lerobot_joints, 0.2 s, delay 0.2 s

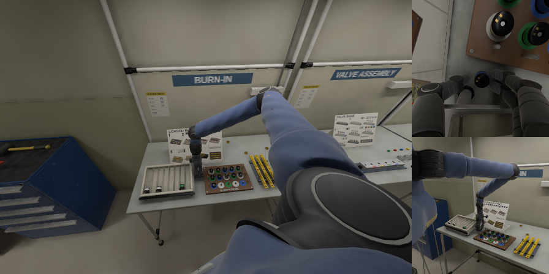R joints 83 52 -117 102 -59 -10 -22, 670 -377 24, -1 0 -100, -94 34 1, 44, tips 0 -34 176, 15 32 178, -15 32 178. Torso joints 923. Base. Camera 126 -59 888, 62 -45 -64, -59 -81 0
{"j1.pos": 83.4, "j2.pos": 51.9, "j3.pos": -117.1, "j4.pos": 101.8, "j5.pos": -59.1, "j6.pos": -10.2, "j7.pos": -22.3, "grip.pos": 29, "thumb_x.pos": 0.0, "thumb_y.pos": -33.7, "thumb_z.pos": 176.4, "index_x.pos": 15.2, "index_y.pos": 32.4, "index_z.pos": 177.9, "middle_x.pos": -15.2, "middle_y.pos": 32.4, "middle_z.pos": 178.2, "t1.pos": 922.7, "forward.pos": 0.0, "left.pos": 0.0, "turn_left.pos": 0.0}

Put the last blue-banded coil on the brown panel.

{"j1.pos": 83.3, "j2.pos": 51.9, "j3.pos": -117.1, "j4.pos": 102.0, "j5.pos": -59.1, "j6.pos": -10.4, "j7.pos": -22.1, "grip.pos": 22, "thumb_x.pos": 0.0, "thumb_y.pos": -25.7, "thumb_z.pos": 176.4, "index_x.pos": 15.2, "index_y.pos": 24.4, "index_z.pos": 177.9, "middle_x.pos": -15.2, "middle_y.pos": 24.4, "middle_z.pos": 178.2, "t1.pos": 922.7, "forward.pos": 0.0, "left.pos": 0.0, "turn_left.pos": 0.0}
